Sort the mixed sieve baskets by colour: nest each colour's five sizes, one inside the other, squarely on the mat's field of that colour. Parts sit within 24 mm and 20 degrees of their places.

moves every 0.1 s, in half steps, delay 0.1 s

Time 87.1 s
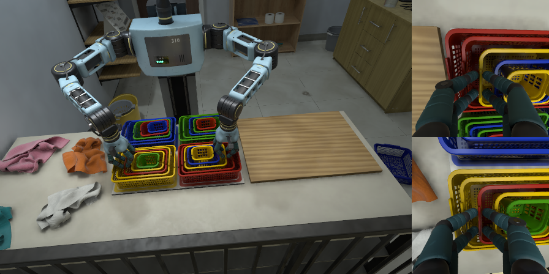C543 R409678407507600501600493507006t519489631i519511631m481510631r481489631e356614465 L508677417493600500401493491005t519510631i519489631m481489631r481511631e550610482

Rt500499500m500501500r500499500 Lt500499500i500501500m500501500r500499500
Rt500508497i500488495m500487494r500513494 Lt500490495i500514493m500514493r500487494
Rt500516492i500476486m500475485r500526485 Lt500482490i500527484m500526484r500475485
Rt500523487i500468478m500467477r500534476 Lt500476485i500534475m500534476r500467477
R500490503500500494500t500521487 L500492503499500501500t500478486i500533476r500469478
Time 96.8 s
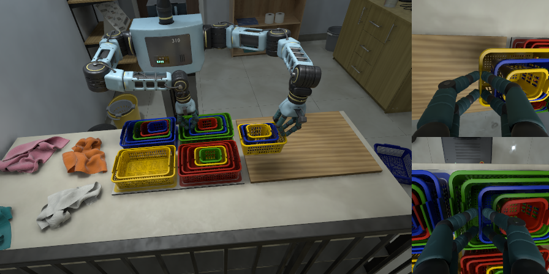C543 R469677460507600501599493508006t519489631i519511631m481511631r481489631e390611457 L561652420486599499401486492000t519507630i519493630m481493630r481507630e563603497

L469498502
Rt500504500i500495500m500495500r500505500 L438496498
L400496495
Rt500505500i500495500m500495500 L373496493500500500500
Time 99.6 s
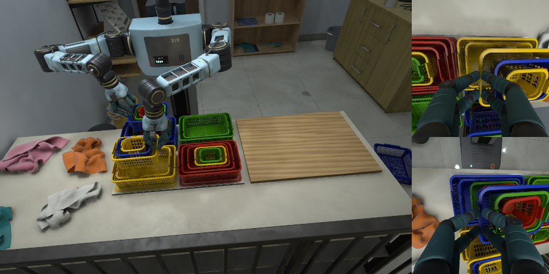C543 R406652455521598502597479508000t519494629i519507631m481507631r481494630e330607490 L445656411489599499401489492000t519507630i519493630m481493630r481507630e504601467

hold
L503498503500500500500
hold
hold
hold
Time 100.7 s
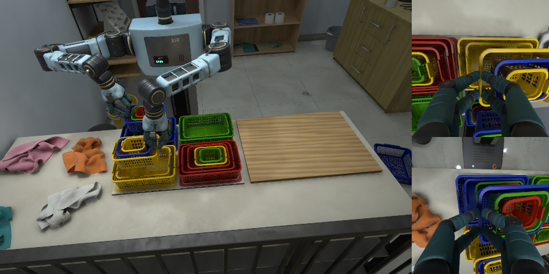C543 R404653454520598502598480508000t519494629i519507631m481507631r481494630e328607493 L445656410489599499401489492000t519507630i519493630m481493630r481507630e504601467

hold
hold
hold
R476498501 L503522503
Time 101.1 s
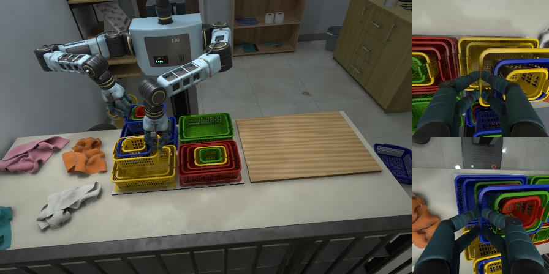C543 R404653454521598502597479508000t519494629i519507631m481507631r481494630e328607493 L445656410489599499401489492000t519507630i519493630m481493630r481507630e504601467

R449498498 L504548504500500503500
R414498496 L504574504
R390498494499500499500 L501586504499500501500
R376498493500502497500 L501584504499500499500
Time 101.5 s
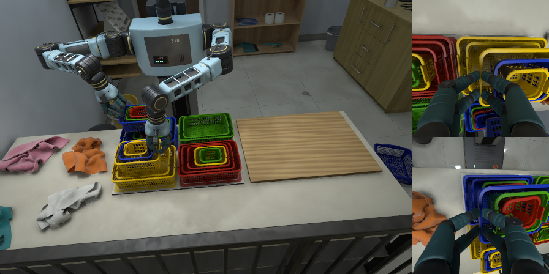C543 R396652454521598502597478508000t519494629i519507631m481507631r481494630e326608498 L446663411488599499401488492000t519507630i519493630m481493630r481507630e505604467

R370498496t500517491i500467475m500466474r500529481 L501574504499500496500
R367498496500500497500 L500558503500500494500
R367498496499500499500 L501544501499500493500t500485492i500525485m500525485r500473482
R367498493499500499500 L500526503500500494500t500495498i500509496m500509496r500490495
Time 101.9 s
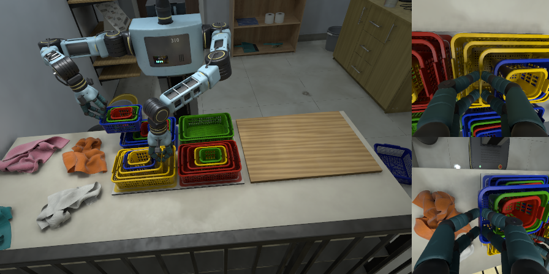C543 R376652452523597502597477508000t519493629i519507631m481507631r481494630e321608513 L446675411491600499401491492000t519507630i519493630m481493630r481507630e504610467

R371500494 Lt500501500i500499500m500499500r500501500
R388500495 Lt500503500i500497500m500497500r500503500
R412500497500500500500 L503500503499500499500t500505500i500495500m500495500r500505500
R445498500 L506494503499500490500t500506500i500494500m500494500r500506500
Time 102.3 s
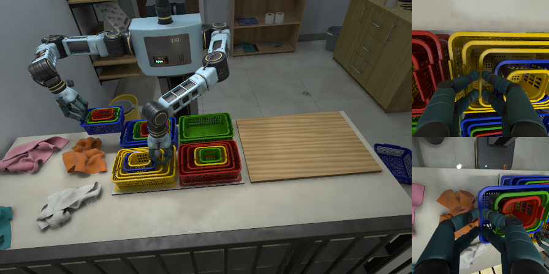C543 R357653451524597501597476508000t519493629i519507631m481507631r481494630e320608522 L445677411493600500401493492003t519510631i519490631m481490631r481509631e501611467

R473498501 L508486503501500480500t500504500
L511484503502500470500i500497500m500497500r500503500
L514484503502500468500i500499500m500499500
L517488503501500475500
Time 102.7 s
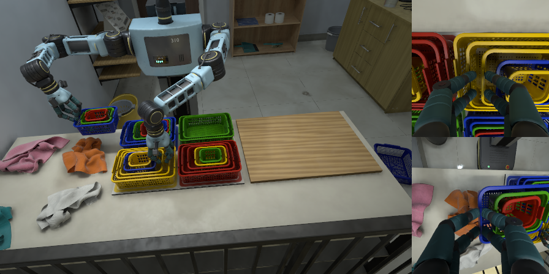C543 R352653451524597502597476508000t519493629i519507631m481507631r481494630e320608524 L447676411503600500400503492012t519514631i519486631m481486631r481515631e497610467

L518488505500500486500
L518472505500500500500
L514456509498500513500t500497500i500503500m500503500r500497500
L506452533499498520500t500495498i500509497m500509497r500491497
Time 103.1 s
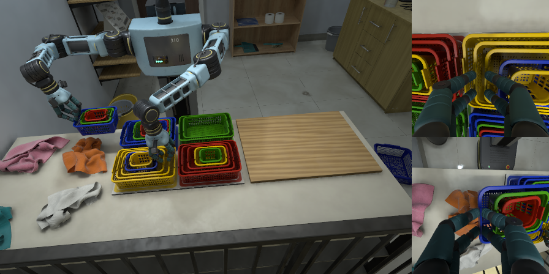C543 R352653451524597502597476508000t519493629i519507631m481507631r481494630e320608524 L449673411510599500401510493013t519514631i519486631m481486631r481515631e493609468

L498462565499498523500t500494498i500511496m500510496r500490497
L491476602498496527500t500498500i500504499m500504499r500497499
L489486631498496530500t500494498i500509496m500509496r500491496
L488492651498496532500t500501501i500499501m500499501r500500501
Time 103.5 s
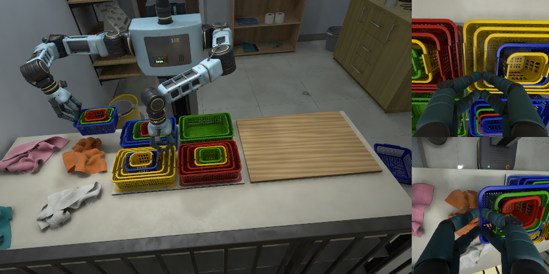C543 R352653451524597502597476508000t519493629i519507631m481507631r481494630e320608524 L448668420499600499400498491000t519509630i519494629m481493629r481508629e507605467

L486496661499496534500t500503501i500494502m500495502r500504502e611494522
Rt500517492i500466474m500465473e500508497 L486500664499496534500i500494503e597496524
L485502659500494533500t500502501m500496502
L487506638502496528500r500502501
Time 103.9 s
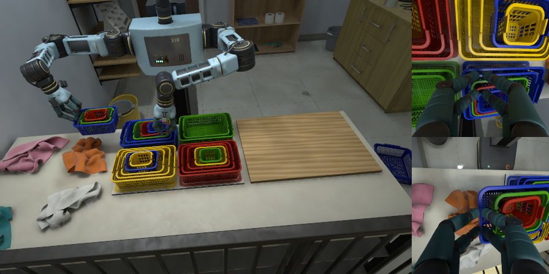C543 R352653451524597501597476508000t519493630i519507631m481507631r481494630e320608524 L445667443482598496402481489005t519511630i519490630m481490630r481510630e526603470

L489506609502498523500
L493506569504498516500
L497504538
hold
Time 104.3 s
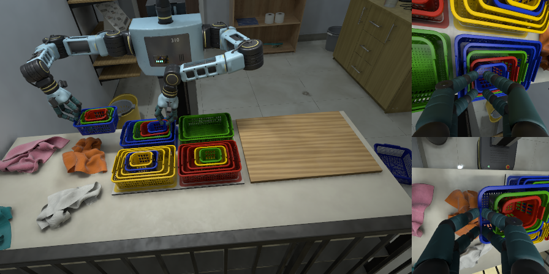C543 R352653451524597501597476508000t519493630i519507631m481507631r481494630e320609523 L443668459471595495405470487007t519512631i519489631m481488631r481511631e534604473

hold
hold
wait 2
L505504509499498501500
L508510512497496500500
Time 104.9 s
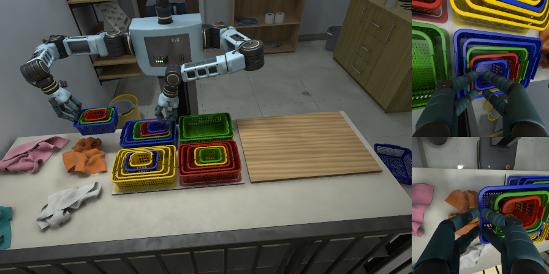C543 R352653451524597501597476508000t519493630i519507631m481507631r481494630e320609523 L443668460469595496406469487007t519512631i519489631m481488631r481512631e535604473

L508516512
L505520509
L504520504
L500518503
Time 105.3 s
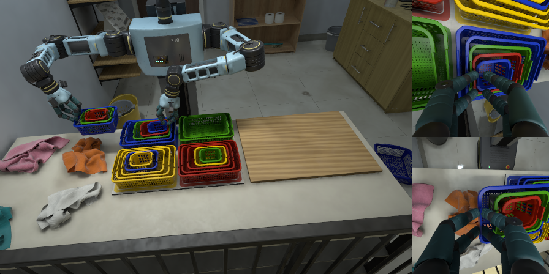C543 R352653451524597501597476508000t519493630i519507631m481507631r481494630e320609523 L444671461470595495406469486007t519512631i519489631m481488631r481512631e536605473

L496512501
L487506501
L483502499
L480500499
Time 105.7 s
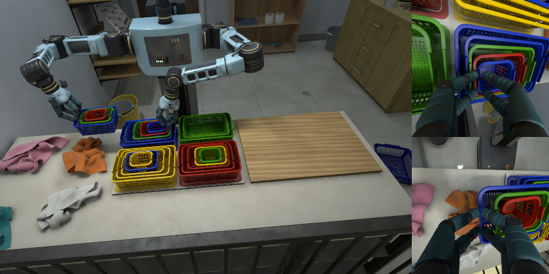C543 R352653451524597501597476508000t519493630i519507631m481507631r481494630e320609523 L443673461470595495406469486007t519512631i519489631m481488631r481512631e535606473

Rt500517491m500465472r500528482 L477500499
L479500498i500499500
L486496500
L496492501
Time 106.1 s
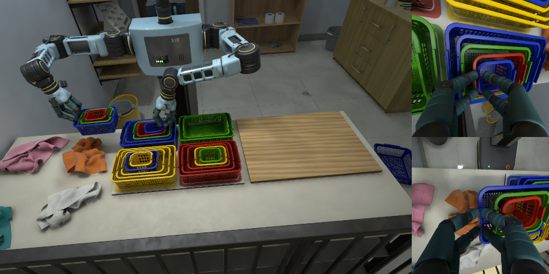C543 R352653451524597501597476508000t519493630i519507631m481507631r481493630e320609523 L439673461470595495406469486007t519512631i519489631m481488631r481512631e531606471

L514486500499504501500
L533482500499506501500
L545482499500508500500
L545484499500508500500
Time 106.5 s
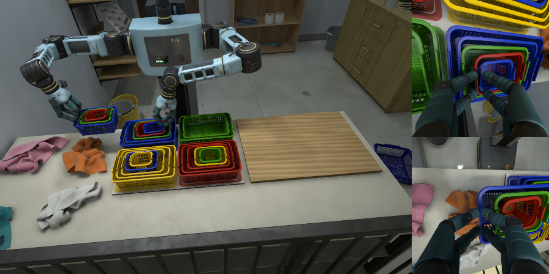C543 R352653451524597501597476508000t519493630i519507631m481507631r481493630e320609523 L441671460469595495406469487007t519512631i519488631m481488631r481512631e532606472

L533488500
L517492501500504500500
hold
hold
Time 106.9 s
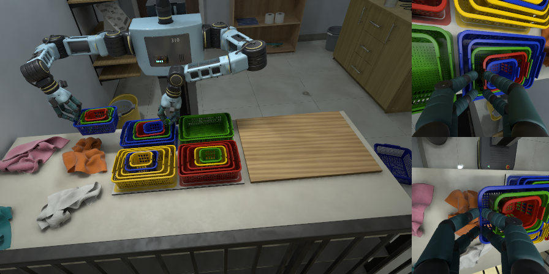C543 R352653451524597501597476508000t519493630i519507631m481507631r481493630e320609524 L446669460469595496405469490007t519512631i519488631m481488631r481512631e538605474

hold
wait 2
L503512500
L504524499501500501500
L504528499
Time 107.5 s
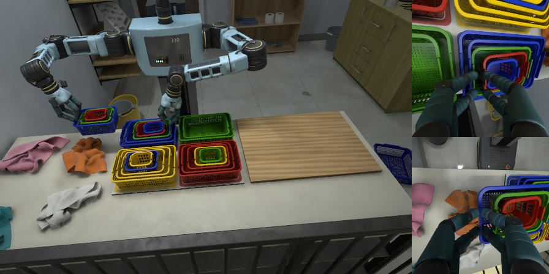C543 R352653451524597501597476508000t519493630i519507631m481507631r481493630e320609523 L446670460469595496405469491007t519512631i519488631m481488631r481512631e538606474

L503524500
L496514501
L487506501
L482502501
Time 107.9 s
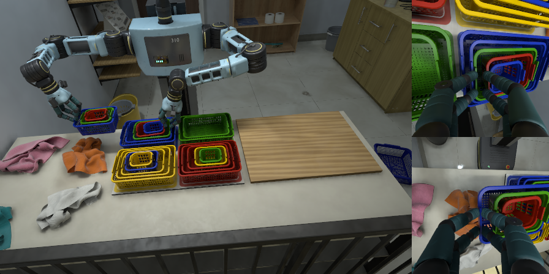C543 R352653451524597501597476508000t519493630i519507631m481507631r481493630e320609523 L446673459469595497406469490007t519512631i519488631m481488631r481512631e538607474

L479500501e476494489
L479500501i500501500
L480498499500500500500
L484496501
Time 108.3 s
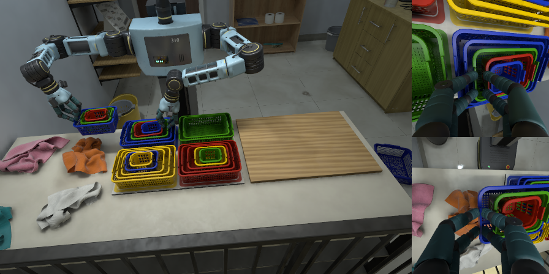C543 R352653451524597501597476508000t519493630i519507631m481507631r481493630e320609523 L443674459469595497406469490007t519512631i519488631m481488631r481512631e535607473

L492492500500500497500
L499488501502500490500
L504486502501500480500
L506486503502500473500
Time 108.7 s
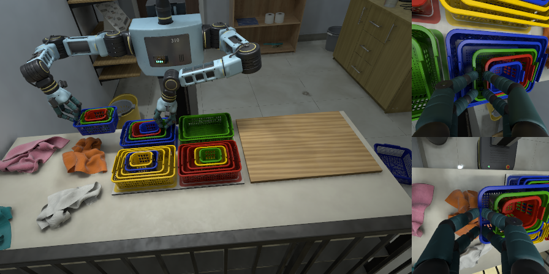C543 R352653451524597501597476508000t519493630i519507631m481507631r481493630e320609523 L441673459470596497405470490007t519512631i519489631m481488631r481512631e532606471

L507486502502500470500
L507486504502500470500
L506488503502500473500
L506492503
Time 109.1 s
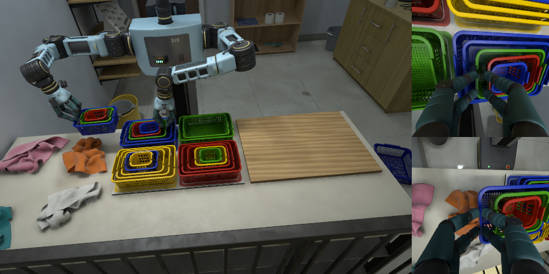C543 R352653451524597501597476508000t519493630i519507631m481507631r481493630e320609523 L442671459484599499402484490007t519512631i519489631m481488631r481512631e525602470

L504496504500500489500
hold
Ri500466473r500528483
hold
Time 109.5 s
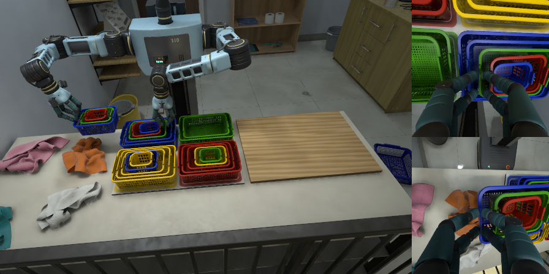C543 R352653451524597501597476508000t519493630i519507631m481507631r481493630e320609523 L443670459493600499401493490007t519512631i519489631m481488631r481512631e521601469

hold
hold
L501514501
L501528501500502500500
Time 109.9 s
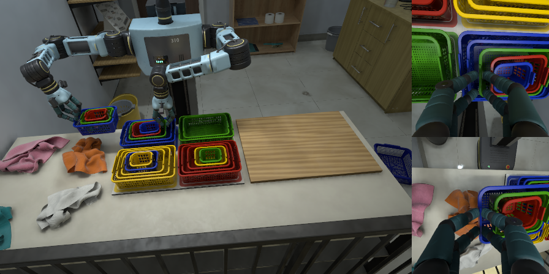C543 R352653451524597501597476508000t519493630i519507630m481507630r481493630e320609523 L443670459493600499401493490007t519512631i519489631m481488631r481512631e521601469

L500536503
L500532503
L497526503
L496522501
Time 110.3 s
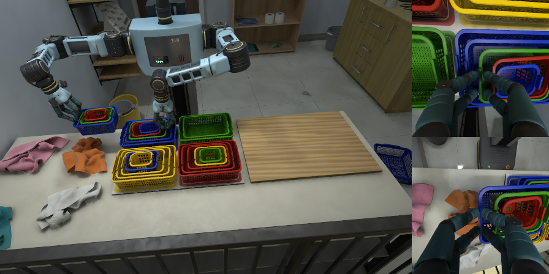C543 R352653451524597501597476508000t519493630i519507630m481507630r481493630e320609523 L442675459493600500401493491007t519512631i519489631m481488631r481512631e520603468

L496514501
hold
hold
hold
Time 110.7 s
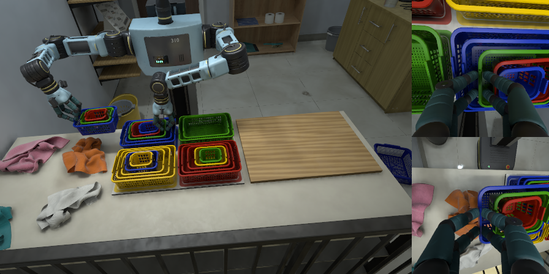C543 R352653451524597501597476508000t519493630i519507630m481507630r481493630e320609523 L442678459493600500401493491006t519512631i519489631m481488631r481512631e519604468

Lt500495500i500505500m500505500r500495500
hold
Lt500495500i500501500m500505500r500495500
Lt500499499i500502499m500502499r500498499
Lt500491495i500516492m500515492r500486493
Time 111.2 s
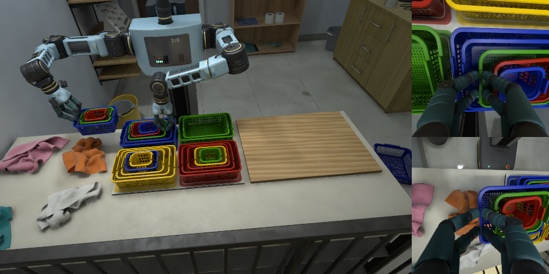C543 R352653451524597501597476508000t519493630i519507630m481507630r481493630e320609523 L442678459493600500401493491000t519507630i519492631m481492631r481508631e519604468

Lt500483490i500528483m500527483r500474484
Lt500478487i500534476m500534476r500467477
L503490503500500503500i500533477
L503482503500500506500m500532478r500469478
L503468503
L503456503498500507500
L503440503498500507500
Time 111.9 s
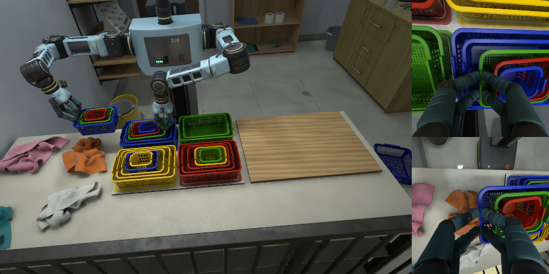C543 R352653451524597502597476508000t519493630i519507630m481507630r481493630e320609523 L442676459492600500401492491000t519507630i519493630m481493630r481507630e521604468

L501424501500500508500
L501408501
R506498503 L506402503
R528498504t500516492m500465471 L525414504
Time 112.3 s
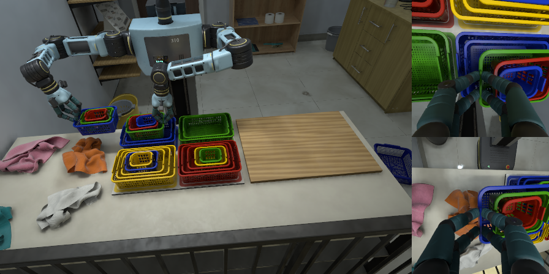C543 R352653451524597502597476508000t519493630i519507630m481507630r481493630e320609523 L442665459488599499401488491000t519507630i519493630m481493630r481507630e524600469

R556496507 L551432504
R590496509 L585456506
R617496511499500499500 L613474507e600492546
R631496511 L631488509e613500559
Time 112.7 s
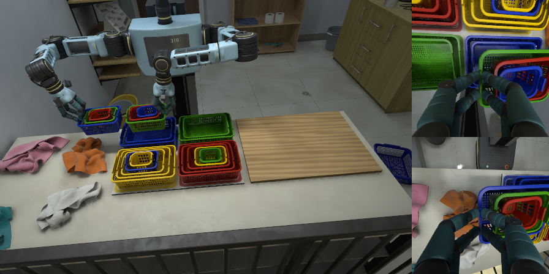C543 R358653451524597501597476508000t519493630i519507630m481507630r481493630e320609522 L447654459487599499401487491000t519507630i519493630m481493630r481507630e530595472

R637496514500500497500 L638496507500502500500
R638498513 L640498509
R638498513 L640500509
R638504513 L640500509
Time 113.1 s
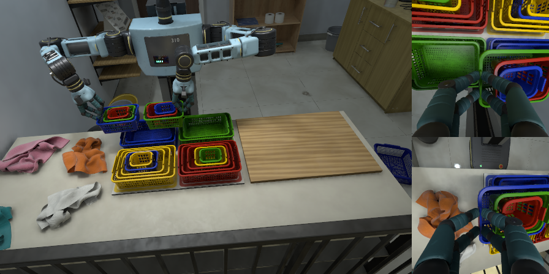C543 R378653452524597501597476508000t519493630i519507630m481507630r481493630e321608514 L467652460487599499401487491000t519507630i519493630m481493630r481507630e548596482

R634508514 L641502510
R614514514 L640506509501502499500
R589518510 L636510510
R555514509 L616516509
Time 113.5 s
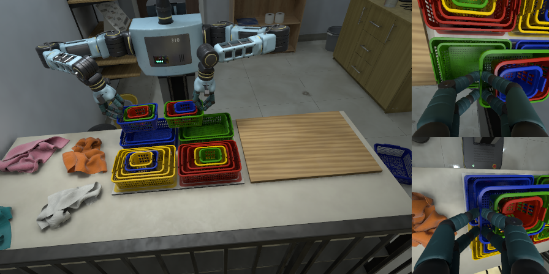C543 R398654454524597501597476508000t519493630i519507630m481507630r481493630e325608500 L489652461487599499401487492000t519507630i519493630m481493630r481507630e563600498

L589520507
R511502503 L555516506
hold
R500500500500500497500
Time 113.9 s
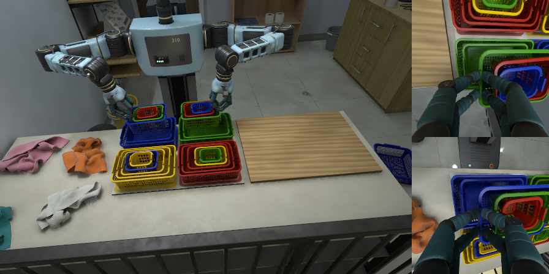C543 R405656455524597501597476508000t519493630i519507630m481507630r481493630e327609494 L504655462487599499401487492000t519507630i519493630m481493630r481507630e570604511

L504500502
hold
hold
Lr500468477
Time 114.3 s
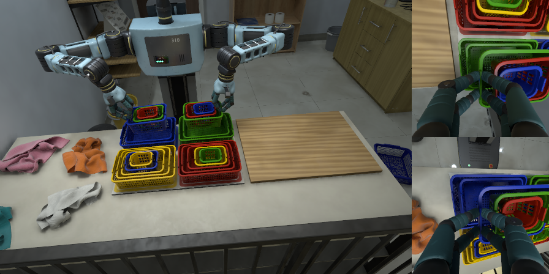C543 R406656455525597502596475508000t519493630i519507630m481507630r481493630e327609494 L506655462487599500401487492000t519507630i519493630m481493630r481507630e571604512

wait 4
R497498503 L497500500
hold
hold
hold
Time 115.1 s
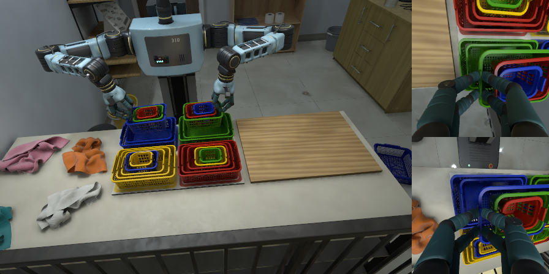C543 R405656455525597501596475508000t519493630i519507630m481507630r481493630e327609495 L505656462488599500401488492000t519507630i519493630m481493630r481507630e571604511

hold
R499524501500500506500 L498522504497500500500
R499550501498500510500e508502485 L498548507496500501500e501506507
R499576501500500511500 L498576507
R500586500498500510500 L500588506497500500500
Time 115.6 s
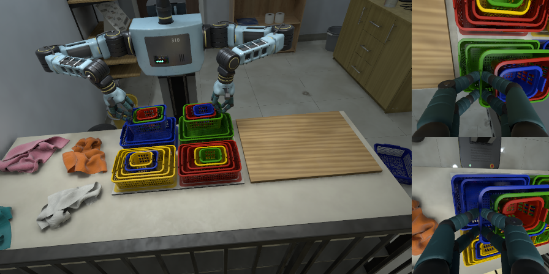C543 R405660455522597501597478508000t519493630i519506630m481507630r481493630e328609493 L505660462488599499401488492000t519507630i519493630m481493630r481507630e571605512

R500584503500500511500 L498584504500500497500
R501574504497500514500 L500574503500500494500
R503558503498500518500 L499558501499500493500
R503542503498500521500t500512494i500473481m500472480r500523487 L499544501500500492500t500484492i500525485m500525485r500474484
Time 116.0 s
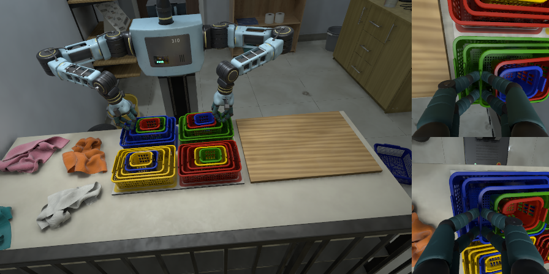C543 R405672454517599501598483508000t519493630i519506630m481507630r481493630e329612491 L505672462489599499401489492000t519507630i519493630m481493630r481507630e570608511

R503526503t500504499i500490495m500490495r500508497 L500526503499500493500t500494498i500509496m500509496r500491496
R501512501498500510500t500499500i500501500m500501500r500499500 Lt500501500i500499500m500499500r500501500
R500504503t500497500i500504500m500503500r500497500 Lt500503500i500497500m500497500r500503500
Rt500496500i500505500m500504500r500496500 Lt500505500i500496500m500496500r500505500
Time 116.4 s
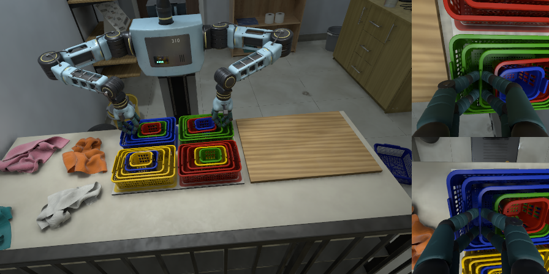C543 R405677454508600501599492508000t519491631i519507630m481508631r481492631e332613486 L505677462493600499401493492000t519508631i519492631m481492631r481508631e570609508

Ri500503500
Rt500499500i500502500 L499500501t500502500
Rt500499500i500503500m500503500r500498500 Lt500501500i500498500m500498500r500502500
Rr500498500 Lt500501500i500498500m500498500r500502500
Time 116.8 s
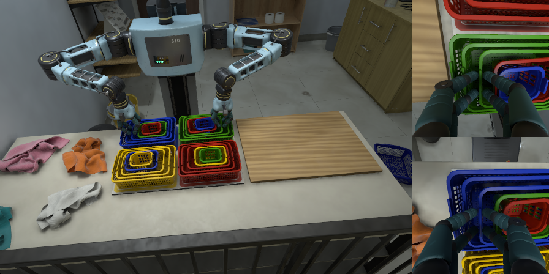C543 R405678454507600500599493508007t519488631i519511631m481511631r481488631e332613486 L505677462493600498401493492008t519512631i519488631m481488631r481512631e570609508

Lt500502500i500498500m500498500
R499498501500500503500r500498500 L500498503
R499492501498500510500r500498500 L501492501500500492500
R496484501497500520500 L504486502501500480500
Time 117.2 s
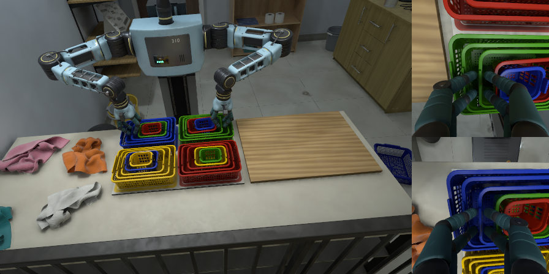C543 R405677454506600500599494508010t519487631i519514630m481514631r481487631e332613486 L505677462493600498401493492011t519514631i519486631m481486631r481514631e569609508

R492482500496500528500 L507482502502500470500
R486484500498500532500t500499500 L513484502502500468500
R480488499499500525500 L518488502502500473500
R476488501 L523490504502500484500
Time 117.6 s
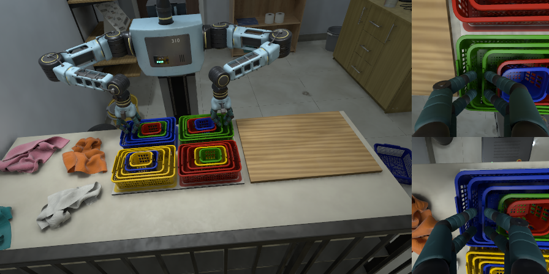C543 R403675454493600499599508508011t519487631i519514630m481514631r481486631e336612482 L507675462507600499401507493012t519514631i519486631m481486631r481514631e567608503

R477472502500500500500 L521474505500500500500
R486456502499500487500t500502500i500498500m500498500r500503500 L513456505498500513500t500497500i500502500m500502500r500497500
R500454500496500479500t500504499i500494498m500494498r500506498 L500456503492498521500t500495498i500510496m500510496r500491496
R517466498494500473500t500506498i500490497m500490497r500510497 L486468500488496525500t500494498i500511496m500511496r500489496
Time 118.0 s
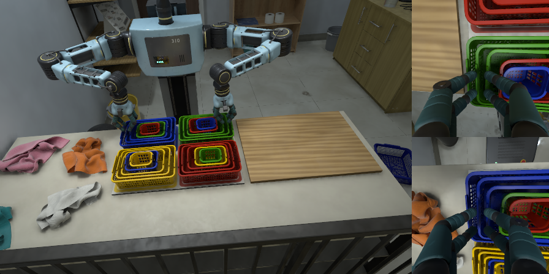C543 R400671454492600498599508508010t519487631i519513630m481513631r481487631e335611483 L510671462507600499401507492010t519513631i519487631m481487631r481513631e568607505

R533478494488498467500t500502499i500497499m500497499r500503499 L473482495482492531500t500499500i500504499m500503499r500497499
R544486492486498461500t500506498i500491496m500490496r500510496 L465490492478492535500t500495498i500508497m500508497r500492497
R551492490482498457500t500499501i500501501m500500501r500500501 L461492490473490539500t500502501i500498501m500499501r500502501
R551494490482498454500t500503499i500495498m500494498r500506498 L459492492473490539500t500497499i500505498m500506498r500494498
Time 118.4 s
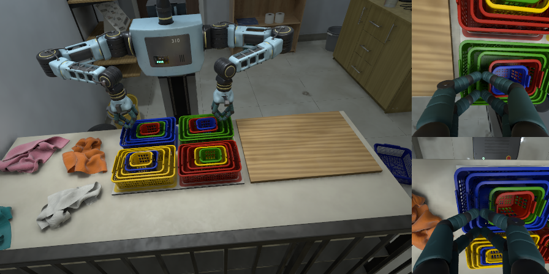C543 R406667453510599493599491509000t519492629i519506628m481506628r481493629e331611488 L505668461492599490401491489000t519509629i519495628m481494629r481507628e571607511

R546496493483498461500t500496502i500506503m500505502r500495502 L465492495478492535500t500502501i500496501m500498501r500502501
R536496494487498468500 L472494496482494528500t500498500i500502500m500503499r500496499
R523498498 L483494497488496519500t500502502i500493503m500495502r500504502
R513498499495500489500 Lr500504502
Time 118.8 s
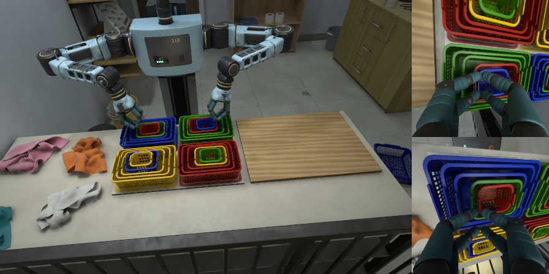C543 R413667451529595485596473511005t519489631i519510630m481510630r481490630e328612492 L500667460475594478405472487000t519509630i519494629m481493629r481507629e573609519

Rm500501501 Lt500502501i500495502
hold
hold
hold
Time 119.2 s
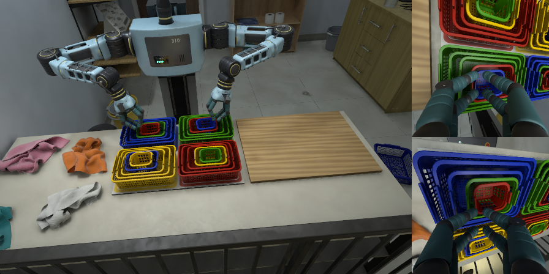C543 R414667451532593483595469511007t519488631i519512631m481511631r481489631e328612494 L499667459472593476406469487006t519511631i519489631m481489631r481511631e574609521

hold
R504514502 L496514501500502500500
R508526500501500499500 L493526501501504499500
R508530500 L493530501
R506524500 L496524501
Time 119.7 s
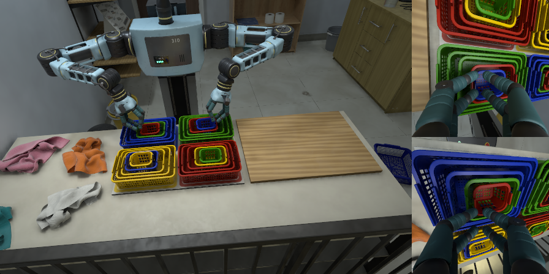C543 R415669451532593484594469511007t519488631i519512631m481511631r481489631e328613493 L498669459472593476406469488006t519511631i519489631m481489631r481511631e573610520

R508514503 L490514501
R514506503 L484506501
R520502503 L479502501e495494474
R520500503 L477500499e492492474
